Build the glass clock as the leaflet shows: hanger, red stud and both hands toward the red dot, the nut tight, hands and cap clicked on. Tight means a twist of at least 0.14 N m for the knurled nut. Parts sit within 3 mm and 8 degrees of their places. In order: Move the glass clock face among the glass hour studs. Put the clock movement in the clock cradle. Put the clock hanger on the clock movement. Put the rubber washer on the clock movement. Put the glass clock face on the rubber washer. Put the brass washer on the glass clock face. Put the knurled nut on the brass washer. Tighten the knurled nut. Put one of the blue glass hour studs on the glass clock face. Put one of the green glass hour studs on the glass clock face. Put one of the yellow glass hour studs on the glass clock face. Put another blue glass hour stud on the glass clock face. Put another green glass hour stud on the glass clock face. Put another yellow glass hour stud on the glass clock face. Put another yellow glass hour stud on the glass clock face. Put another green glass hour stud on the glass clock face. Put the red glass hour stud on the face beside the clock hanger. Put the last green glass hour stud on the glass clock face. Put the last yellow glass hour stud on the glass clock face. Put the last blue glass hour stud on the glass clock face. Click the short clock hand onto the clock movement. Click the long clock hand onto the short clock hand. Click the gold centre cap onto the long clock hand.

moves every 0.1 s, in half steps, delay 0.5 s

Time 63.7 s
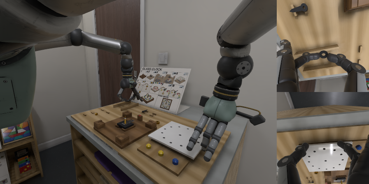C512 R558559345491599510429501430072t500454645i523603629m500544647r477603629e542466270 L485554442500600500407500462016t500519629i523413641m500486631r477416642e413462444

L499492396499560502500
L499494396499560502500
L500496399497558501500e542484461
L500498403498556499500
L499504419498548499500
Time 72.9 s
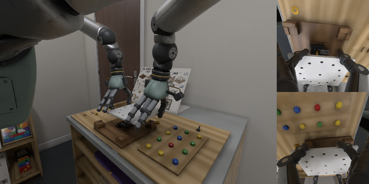C512 R508549367488599512428500430072t500454645i523603629m500544646r477603629e541458291 L476549399511599489569500572072t500546645i523398629m500456647r477397629e408442437

R487494509 L511494488t500501500
L508494488497500496500t500501500
Lm500501499
Rm500501501
hold
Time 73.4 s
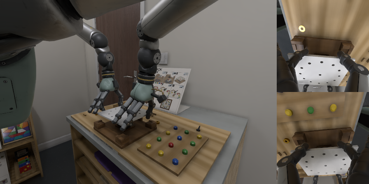C512 R502552369488599511428499430072t500454645i523603629m500544646r477603629e541459297 L470552402510599489569501572072t500545644i523398629m500456647r477397629e404443440

Lt500500501
R488498510m500501500 L513492488499500497500
R490502511505498503500t500502499 L513494488501500498500
R490508511507498504500 L513500488503500499500m500501500
R490516511 L513510487m500501501
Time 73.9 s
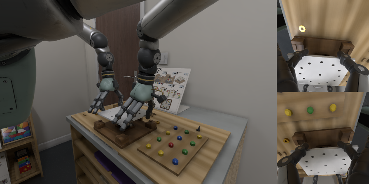C512 R502552370488599512428499430072t500454645i523603629m500544647r477603629e541459297 L470552402511599489569501572072t500546645i523398629m500456646r477397629e404443440

R488518510 L511516488t500501500
R486514511504498500500t500501500 L510514489
R486508511 L510508489
R486506511 L511504488
R487504509t500501501 L511502488t500501499
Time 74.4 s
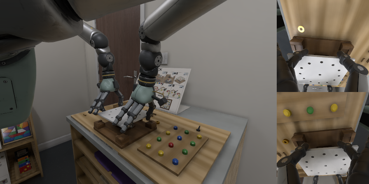C512 R503555370487598513428500430072t500455644i523603629m500545647r477603629e541461296 L470553402510599491569499572072t500545645i523398629m500456646r477397629e406443439

R488502510 L511500488
R487500512 L511500488
hold
Rt500501500
Rm500500499
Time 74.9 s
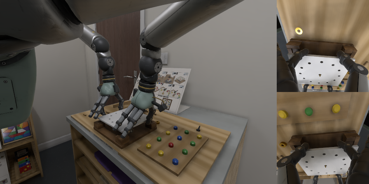C512 R503559370487598514429500430072t500455645i523603629m500544647r477603629e542464296 L470557402510599491569500572072t500546645i523398629m500456647r477397629e408446440

hold
R488496510 L511496488m500500499
R489500508 L509500491496500498500
R490506506501498503500m500500501 L508504493t500500501
R490506506 L506506492
R490506506 L506506492
R490506506t500501500 L506506492
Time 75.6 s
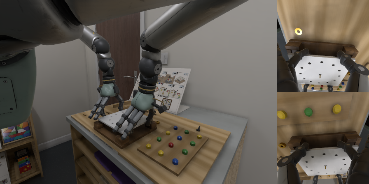C512 R503560370487598514429500430072t500455645i523603629m500544646r477603629e542464296 L470558402510599491569500572072t500546644i523398629m500456647r477397629e408446440

R490506506 L506506492
Rt500500499 Lm500500501
hold
R490498506
Rt500501500 Lm500501500
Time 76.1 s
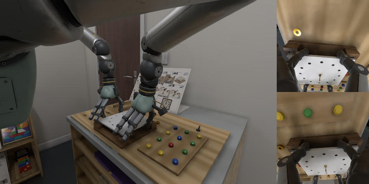C512 R503562370486598513429499430072t500455645i523603629m500544647r477603629e542466297 L470561402510599490569500572072t500546645i523398629m500456646r477397629e409448441

R491494504 L504494493
R497494501t500501501 L499494497
R502494496e499492493 L495494502
R504494493 L493494505t500500499
R504490493 L493490505e493490501
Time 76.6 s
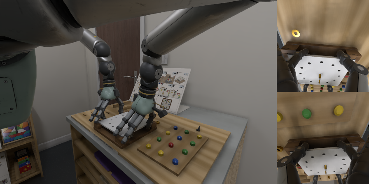C512 R503563370486598513429499430072t500454644i523603629m500544647r477603629e542466297 L470562402510599490569501572072t500546645i523398629m500456647r477397629e409449441

R504480493 L493480505
R503474495 L494476504
R502482496t500499500 L495482502
hold
hold
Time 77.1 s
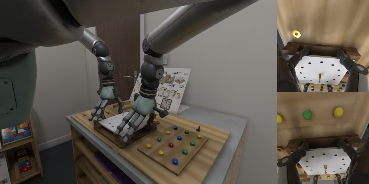C512 R504562369486598514429500429071t500455645i523603629m500544647r477603629e542465295 L469561403510599490569500572072t500546645i523398629m500456647r477397629e407448442

hold
hold
hold
L499500497
hold
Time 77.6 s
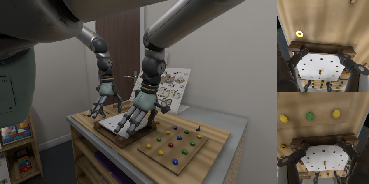C512 R504559368486598514429500429072t500455645i523603629m500544647r477603629e542463293 L468557404510599490569500572072t500546644i523398629m500456647r477397629e405446441

hold
hold
R506486492t500502497m500498497 L496494498t500497497m500502497
R519474485500496500500t500505492m500494492 L495490497t500494492m500506492
R543468468499482497500t500509488m500492488 L491488495502500501500t500491488m500508488
R565470452497464496500t500510486m500491487 L486488493503500504500t500490487m500509487
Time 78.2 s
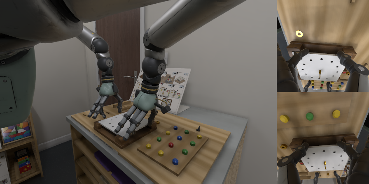C512 R504559368486598514429500429072t500454645i523603629m500544647r477603629e542463293 L469558404510599490569500572072t500546644i523398629m500456647r477397629e405446441

R573472445496448496500t500510490m500491491 L479488487503502504500t500491491m500509491
R574474446495436493500t500507494m500490495 L472490484504502504500t500493495m500510496
R567476451496430489500m500490499e489474481 L464496482506502505500m500510499
R565478452496426489500t500503500m500495500e490472484 L460502482506502505500t500497500m500505500
R565480452499424488500t500503501m500496500e491480482 L458510481507500508500t500497501m500505500
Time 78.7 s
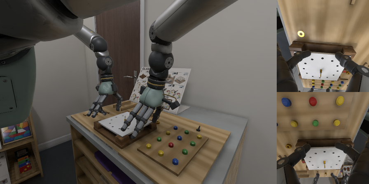C512 R513553362485598511440500420053t500463635i523603629m500534635r477603629e542461284 L467556403509599491569501572052t500536634i523398629m500466635r477397629e404444441

R565482452499424488500t500506502e493486479 L459518479507500508500t500495502
R568484449501424489500t500504500i500499501m500497499r500499501e492490471 L463526479505502507500t500497500m500501499r500501501
R568484449503428490500t500507498i500496504m500492496r500496504 L470530485504502504500i500502502m500501499r500503502
R569486448503438490500t500501500i500499500m500499500r500499500 L479532489503500504500t500498500i500500499r500499500
R569490448504448493500m500498500 L486530493504500502500t500501500m500501500r500499499
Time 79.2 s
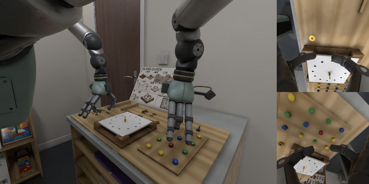C512 R533547348490599501500501400034t500472628i523603629m500523631r477603629e540456276 L458556398504600496570500571033t500528628i523398629m500478631r477397629e406442439

R558494456503466495500t500500501i500502498m500503502r500502498 L490526497t500499500i500501500m500502500r500501501e520514497
R540496469502484496500 L494522499t500497500i500497498m500500501r500499500e514514498
R519496485499494497500 L496516500t500498500i500497497m500501500r500501501e509510500
L497510501i500496496m500499500r500499499
L497504501t500499500
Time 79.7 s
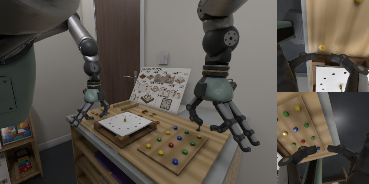C512 R553544334498600500557501418024t500477629i523600631m500519629r477600631e538456264 L452564395500600500571500571027t500525629i523400631m500480630r477398629e412445438

R496498500
Lt500499500
hold
hold
hold
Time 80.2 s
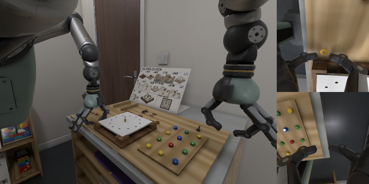C512 R559544330500600500564500423026t500477629i523602629m500520630r477602629e537457261 L451568395499600500571500571025t500523629i523398630m500480630r477398630e415447437

R496496503
L496498503
hold
hold
hold
L498502499
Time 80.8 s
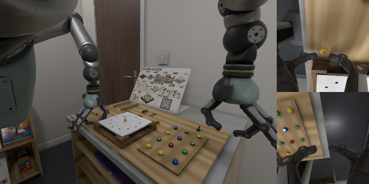C512 R559544330500600500564500423026t500477629i523602629m500520630r477602629e537457261 L451568395500600500571500571025t500522629i523398629m500480630r477398629e415447437

L498504499
L498506499
L497508501
L497510501
L497510501
L498510499
